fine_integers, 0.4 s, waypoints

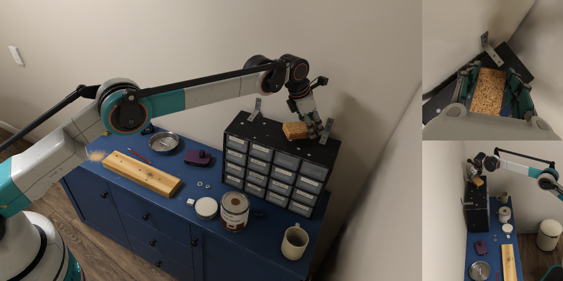R 996 150 370, 46 -5 -89, -12 -99 0, 61. Camera 449 -493 974, 21 72 -66, 96 -28 0
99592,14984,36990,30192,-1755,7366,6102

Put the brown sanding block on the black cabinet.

99655,15064,36496,30200,-1753,7405,5084
